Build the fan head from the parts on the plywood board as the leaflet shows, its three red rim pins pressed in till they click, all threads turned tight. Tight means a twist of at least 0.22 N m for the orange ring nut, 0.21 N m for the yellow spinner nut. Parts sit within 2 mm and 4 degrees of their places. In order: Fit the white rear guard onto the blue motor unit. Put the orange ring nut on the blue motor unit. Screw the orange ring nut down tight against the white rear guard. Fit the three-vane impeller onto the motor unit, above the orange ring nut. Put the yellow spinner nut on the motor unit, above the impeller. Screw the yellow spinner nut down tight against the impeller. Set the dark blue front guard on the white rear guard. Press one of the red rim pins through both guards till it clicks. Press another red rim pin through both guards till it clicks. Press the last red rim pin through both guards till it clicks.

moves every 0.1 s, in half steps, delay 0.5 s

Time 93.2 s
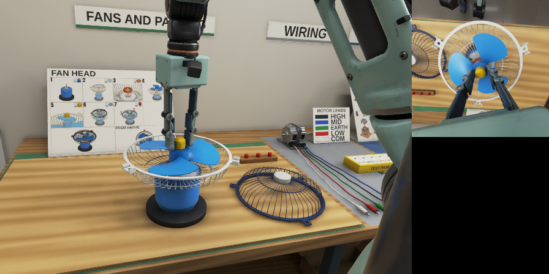C521 R489558405501600500431501427037e517455329

R502500500500396500500
R500500500500396500500e514498507
R500500500500396500500
R500500500500406500500
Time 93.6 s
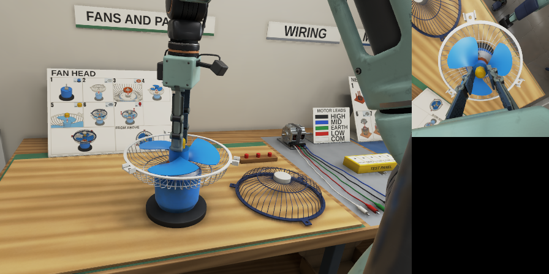C521 R489558405500600500505500400037e522454331

R500500500500424502500
R500500500500458502500
hold
hold
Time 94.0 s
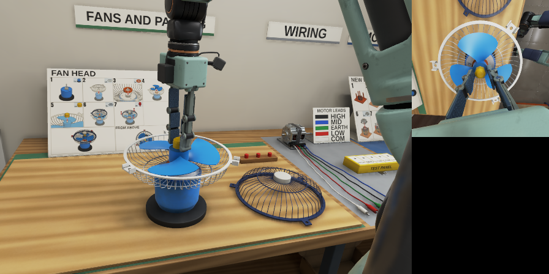C521 R489558405500600500574500433037e525453333

R500500500500500500463
hold
hold
hold
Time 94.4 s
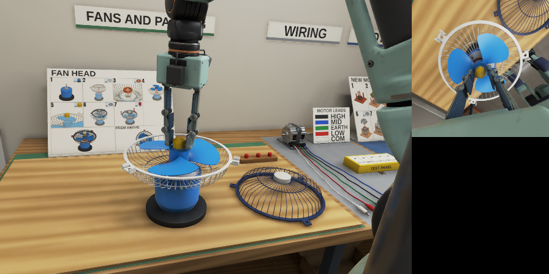C521 R489558405500600500596500473037e527453334

hold
hold
R500500500500506500500
R500500500500532500500
